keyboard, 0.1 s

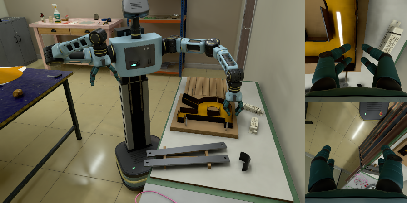R -262 478 1062, 0 100 0, 93 0 37, 112, tips 19 -66 131, 19 66 131, -19 66 131, -19 -66 131. L 425 698 1064, 8 100 -1, 97 -8 -22, 23, tips 19 20 131, 19 -20 131, -19 -19 131, -19 20 131. Base. Camera 794, -2 50 86, 100 3 0

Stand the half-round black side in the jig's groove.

L> d1 r8 j1
